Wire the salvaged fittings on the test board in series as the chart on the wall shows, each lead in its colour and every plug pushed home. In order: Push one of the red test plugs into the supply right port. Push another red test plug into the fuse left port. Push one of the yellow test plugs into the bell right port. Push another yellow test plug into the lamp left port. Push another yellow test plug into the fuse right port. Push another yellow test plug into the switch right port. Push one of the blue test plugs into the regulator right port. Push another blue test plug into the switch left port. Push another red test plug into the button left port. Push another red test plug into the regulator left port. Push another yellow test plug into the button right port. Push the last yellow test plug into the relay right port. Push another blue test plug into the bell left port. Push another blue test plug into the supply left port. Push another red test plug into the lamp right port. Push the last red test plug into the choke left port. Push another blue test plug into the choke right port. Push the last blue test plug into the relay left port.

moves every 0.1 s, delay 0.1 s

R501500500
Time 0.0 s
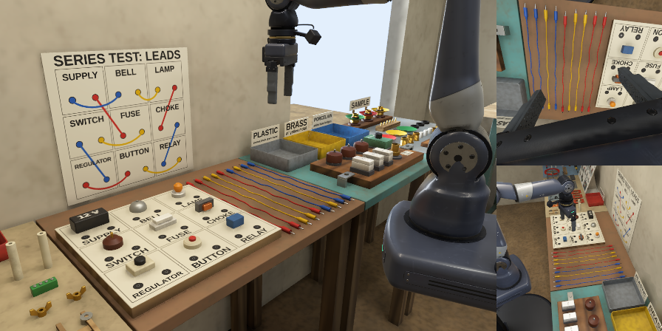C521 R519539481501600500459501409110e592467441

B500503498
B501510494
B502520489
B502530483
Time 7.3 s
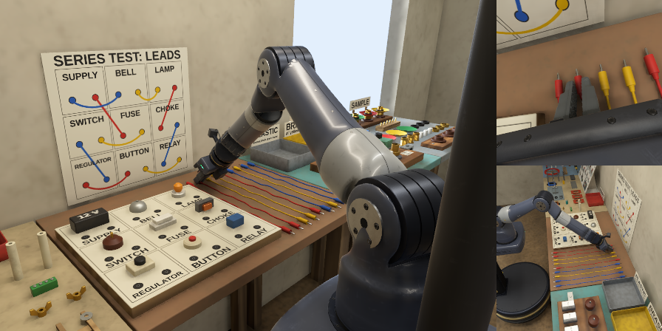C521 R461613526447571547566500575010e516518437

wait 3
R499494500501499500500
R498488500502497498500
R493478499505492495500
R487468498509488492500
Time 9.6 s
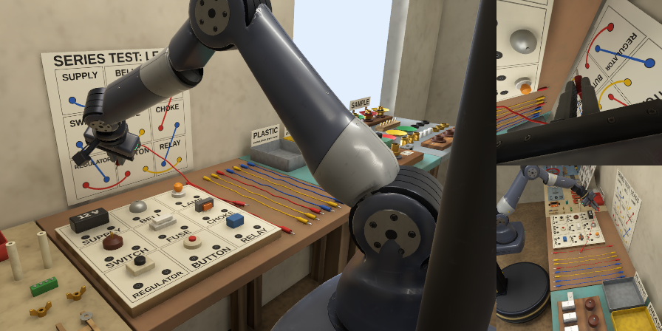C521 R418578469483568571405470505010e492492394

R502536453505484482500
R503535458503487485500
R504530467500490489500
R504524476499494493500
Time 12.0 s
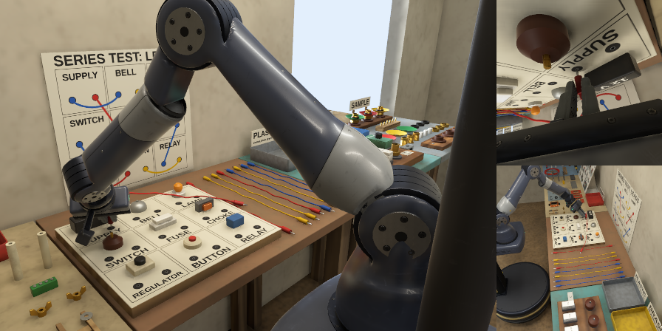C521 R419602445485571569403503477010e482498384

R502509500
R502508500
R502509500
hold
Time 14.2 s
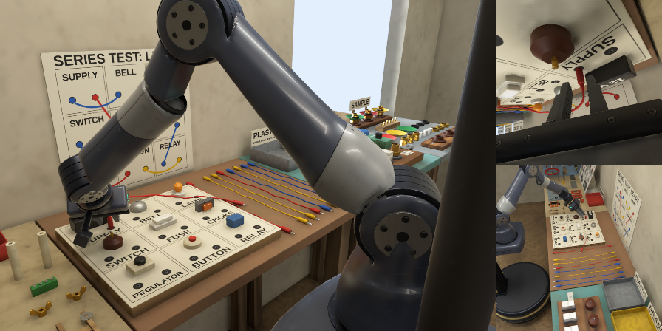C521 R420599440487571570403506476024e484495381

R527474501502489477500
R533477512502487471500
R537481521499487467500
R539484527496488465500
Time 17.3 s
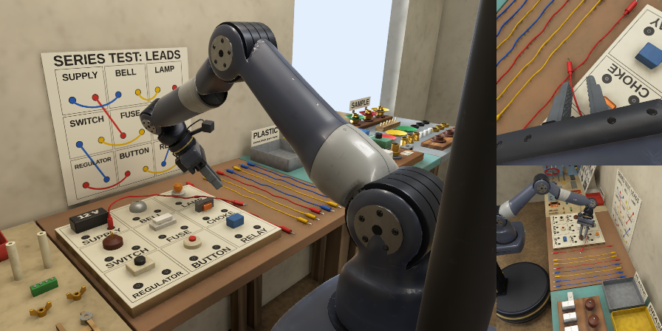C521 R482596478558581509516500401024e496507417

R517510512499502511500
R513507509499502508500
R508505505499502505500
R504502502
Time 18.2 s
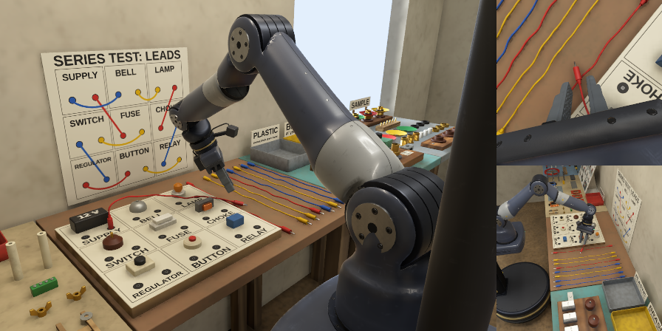C521 R488601483546589506513500401024e504504421

R513524505
R510519503
R507513501
R504508500
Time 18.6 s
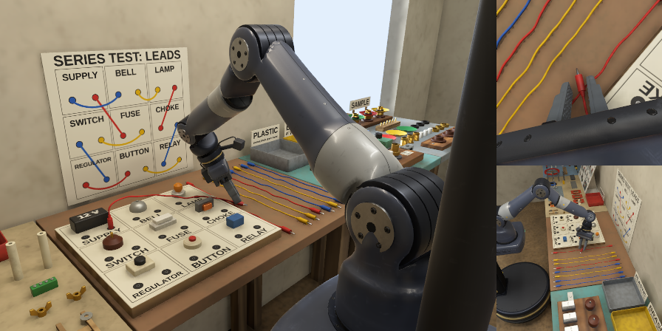C521 R493610485547588506513499401024e504508425

R502503499
hold
hold
R501499500500500500476
hold
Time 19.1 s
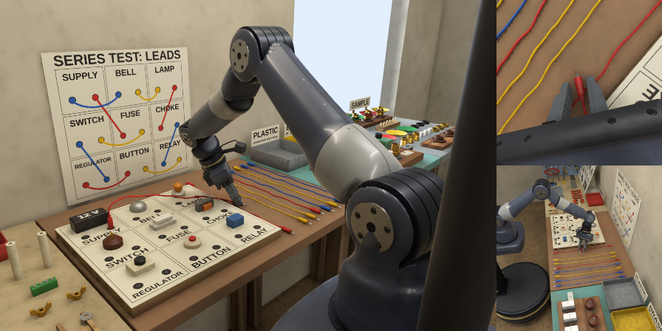C521 R494612485547588506513500401024e504509425

hold
hold
hold
hold
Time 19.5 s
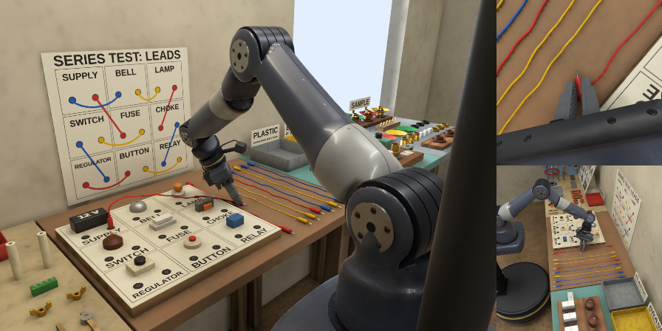C521 R494612485547588506513499401010e504509425

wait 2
R498495498500499501500
R495489496500499504500
R490481490498499510500
R484476483494497517500
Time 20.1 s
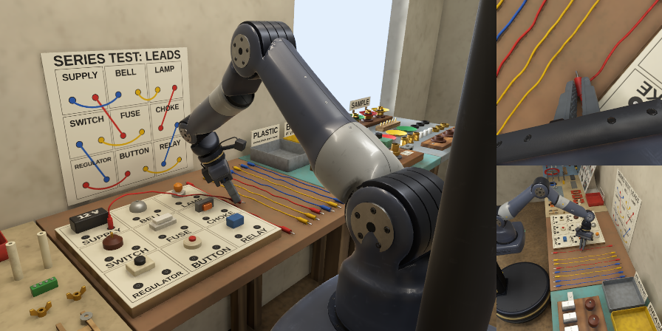C521 R492609484543590506514500401010e505506424

R476472471491496527500
R469472460490496536500
R464477453490497541500
R461483449491499542500
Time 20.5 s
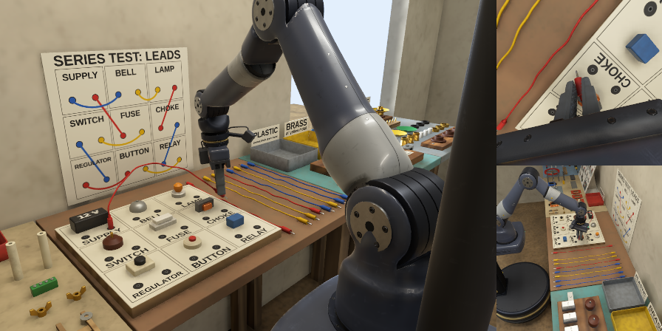C521 R480597470500600496521496402010e514491415

R461490448493502539500
R462496449494505534500
R464503453495507528500
R469508458497508522500
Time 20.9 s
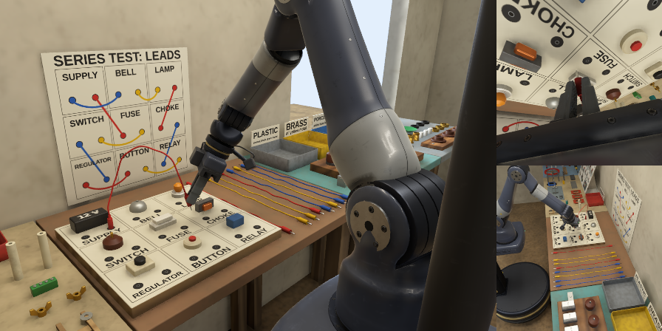C521 R463594448448585489518499402010e522482406

R476511467499508515500
R483512476499507510500
R490509485499505505500
R495505492500503502500
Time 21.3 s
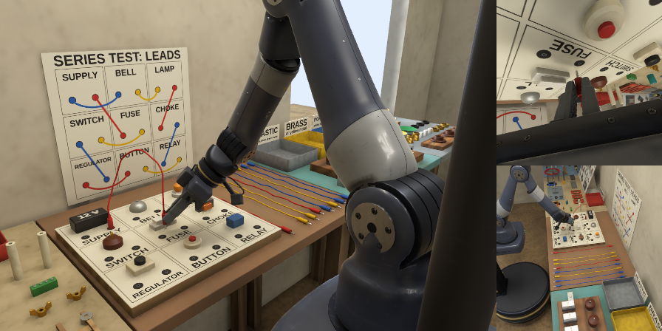C521 R453599436432573495507499400010e517482405

hold
R500501499
hold
hold
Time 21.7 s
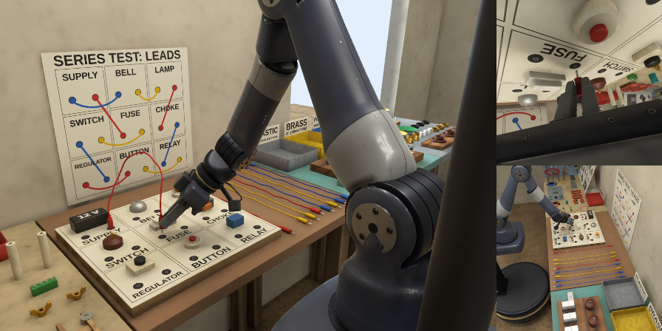C521 R452600435431572496506500400010e516483405

R501501500
R501504500501500500500
R500505500
R500504499
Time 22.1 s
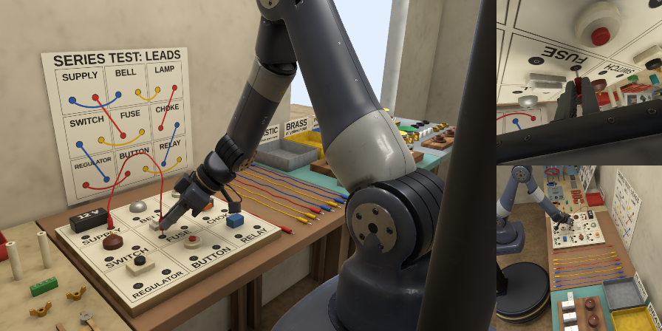C521 R452602435431572497506501400010e515483405

R501503500
R501503500
R501502500
R501502499
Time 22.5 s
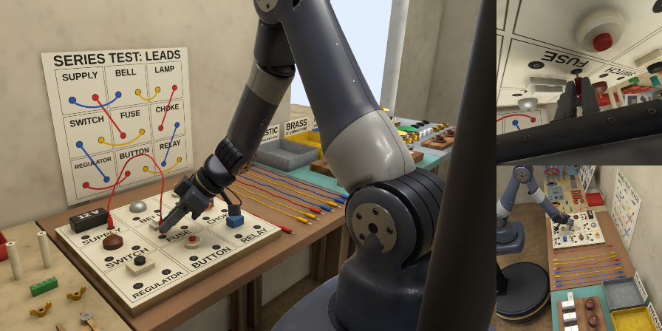C521 R451603435431572497506501400010e514484406

R501501499500500500500
hold
hold
R501502499
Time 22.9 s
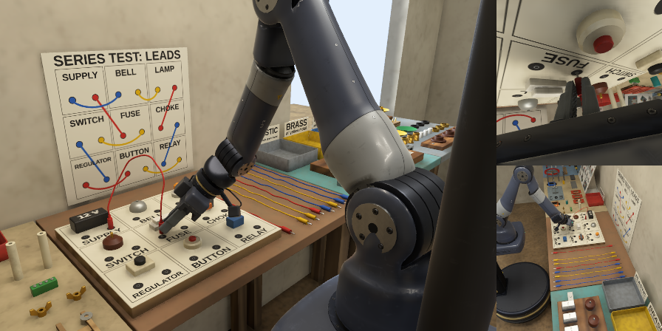C521 R451603435430572497505501400010e514485407

R501503499
R501505499
R501507499
R501508499
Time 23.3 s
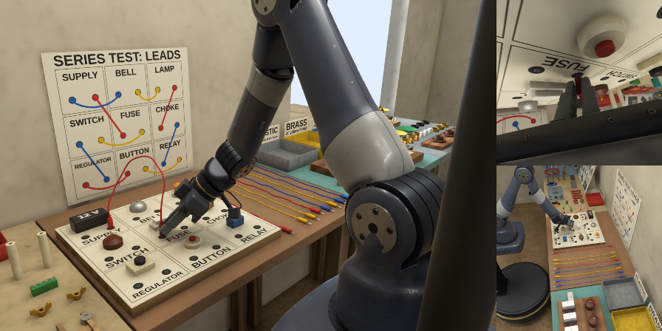C521 R451605435430572497505501400010e514486407

R501509499
hold
hold
R501501499
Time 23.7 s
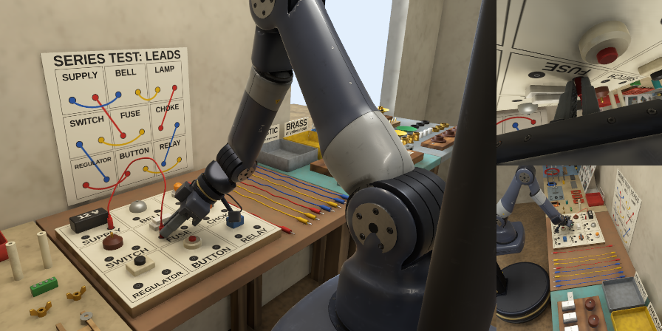C521 R451606435430571497506501400010e513487409

R501498499
R501497499
hold
hold
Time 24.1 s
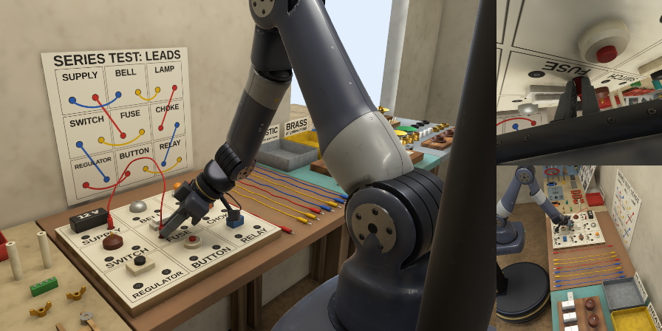C521 R451606435431572497505501400010e513486408

R502499499
R502501499500499501514
hold
R501500500500500500500
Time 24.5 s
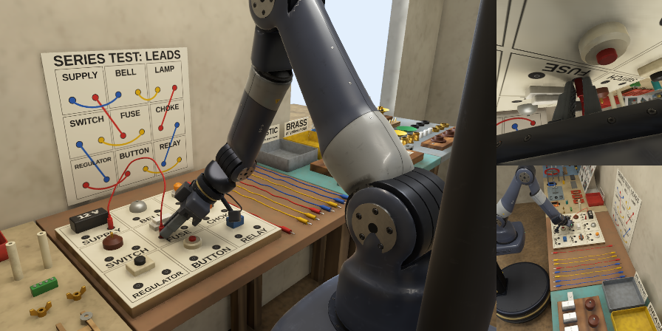C521 R452606434430572496506501400018e513487408

hold
R500498500
R503494500
R508488501
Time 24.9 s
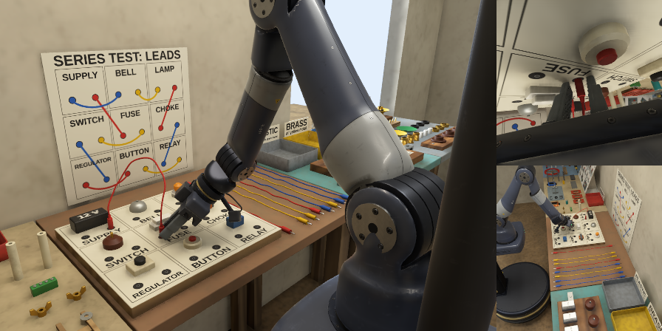C521 R452606434430572497506501400024e513487408

R517479502
R525472502
R534465503499500500500
R538463503496499500500
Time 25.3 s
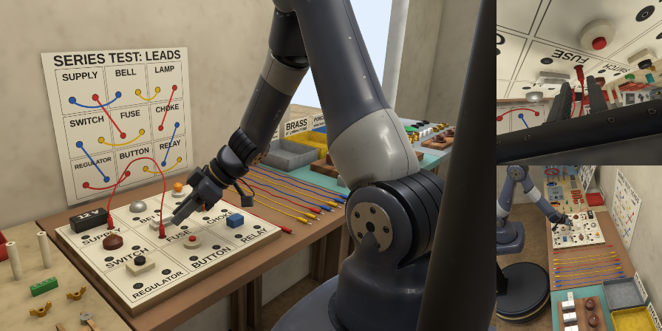C521 R460596435430572497506501400024e520481404

R539468504491499497500
R538479506485499492500
R541494512478500483500
R544508517474502475500
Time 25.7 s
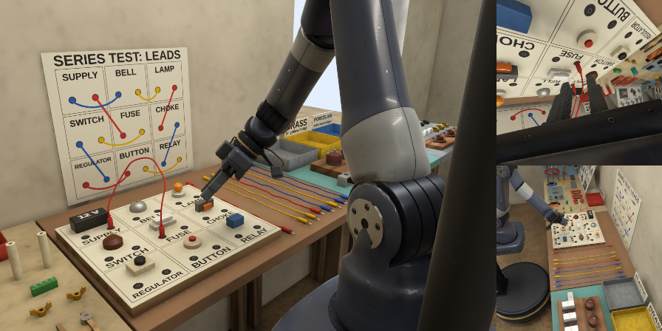C521 R477584437436575484506484402024e533474397

R548518524474505466500
R552522529477507460500
R553524532483510456500
R553523534488511453500
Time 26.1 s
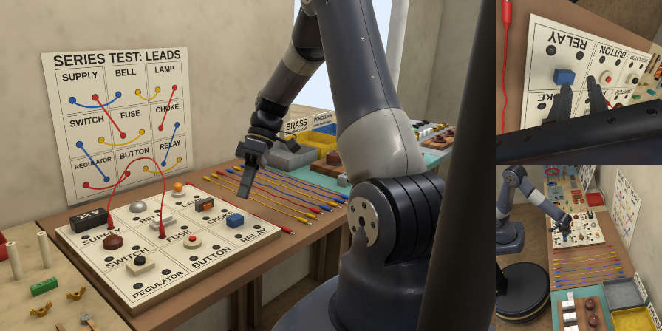C521 R499591448476587457480452415024e532481411

R551521533493512453500
R547520531498512453500
R539517526501511457500
R531513520503508464500
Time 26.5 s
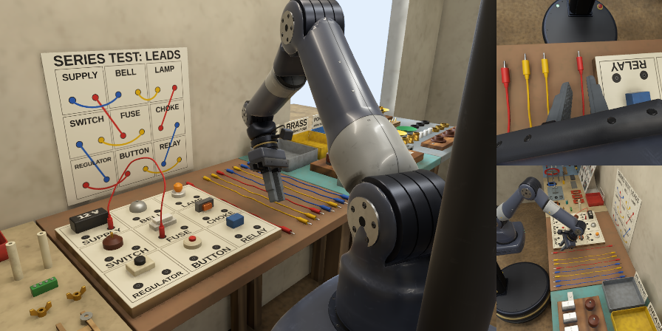C521 R520600461526581448437474427024e526497427

R521508512504505474500
R512505506503503483500
R505503503502501492500
hold
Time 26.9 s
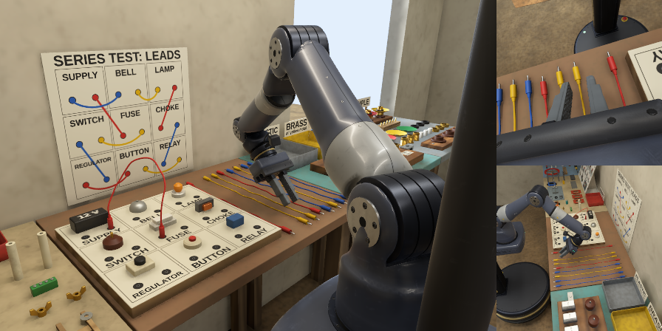C521 R528603466548570448427499432024e522508434

hold
hold
hold
R509508493
R516516488
